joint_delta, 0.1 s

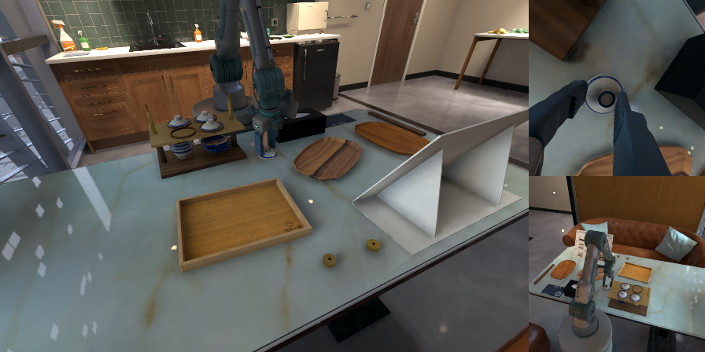R joints 22 31 116 9 49 -28, 425 -128 777, -20 21 -96, 4 98 21, 45. Torso joints 56. Base. Camera 988 -703 1187, -60 57 -56, 71 71 -3

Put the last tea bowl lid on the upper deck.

R501507500501491497500 B500500500
